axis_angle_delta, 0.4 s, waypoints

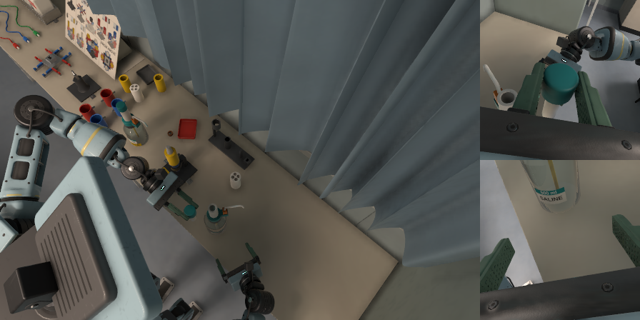R 356 -190 84, 36 79 -50, 91 -41 0, 110. L 348 -34 335, 4 -94 -33, -100 -4 0, 34. Base. Camera 219 -314 1282, 34 25 -91, 61 -79 1

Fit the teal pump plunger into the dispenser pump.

right position: 0.0 0.0 0.0; rotation: 0.48 0.88 -0.03 0.1
left position: 6.6 -2.3 -0.4; rotation: 0.04 0.03 1.00 1.9; gripper: 0.0
